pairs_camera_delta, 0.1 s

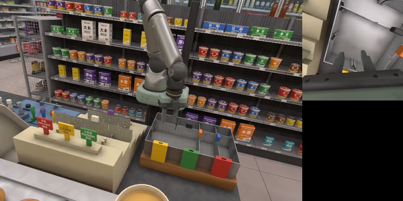R 78 86 811, -12 89 43, 97 1 25, 40. Base. Camera 548, 11 -89 -43

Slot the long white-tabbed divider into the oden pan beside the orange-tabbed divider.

position x=-38 y=-7 z=-5 rotation rx=+1.1 ry=-8.0 rz=-3.9 | base forward=+0 left=+0 turn_left=+0.0
